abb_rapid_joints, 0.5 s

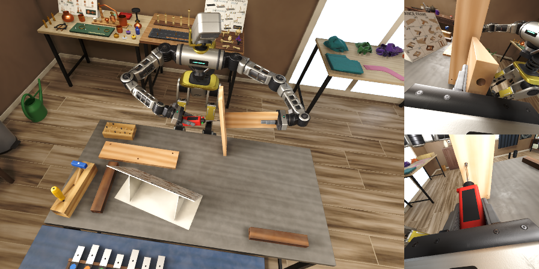R joints 69 40 -80 96 136 -38 109, 458 24 946, 0 95 -30, 100 1 4, 42. L joints 82 66 -85 45 166 -109 82, 451 405 1026, 2 -98 -20, -100 -2 0, 18. Torso joints 350. Base. Camera 1333 105 1921, -63 -2 -78, -12 99 8
T_ROB_R: MoveAbsJ [69.4,40.1,-79.6,96.4,136.4,-37.8,109.5], vmax, fine, tool0;
T_ROB_R: g_MoveTo 41.8;
T_ROB_L: MoveAbsJ [82.2,66.5,-85.1,45.5,166.1,-108.7,82.1], vmax, fine, tool0;
T_ROB_L: g_MoveTo 17.8;
Set_torso [349.9];
Set_base [0.0,0.0,0.0];

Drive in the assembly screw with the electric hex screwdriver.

T_ROB_R: MoveAbsJ [70.2,38.6,-80.5,96.1,136.4,-37.0,111.8], vmax, fine, tool0;
T_ROB_R: g_MoveTo 1.2;
T_ROB_L: MoveAbsJ [82.6,66.2,-85.3,47.2,165.0,-108.0,81.9], vmax, fine, tool0;
T_ROB_L: g_MoveTo 0.0;
